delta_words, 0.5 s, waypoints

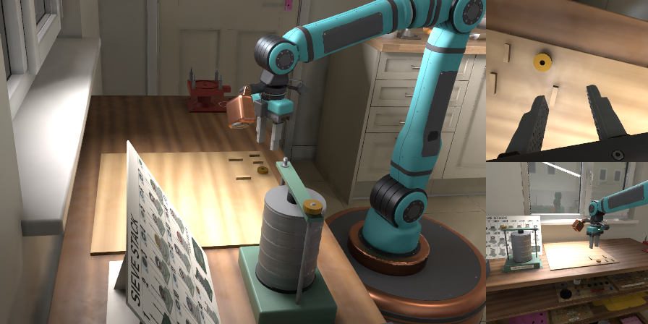R 102 525 1198, 1 100 0, 61 -1 -79, 44. Camera 647, 3 44 90, 100 -7 0

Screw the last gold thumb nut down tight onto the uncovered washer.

R left 2 down 70 away 44 ccw 19
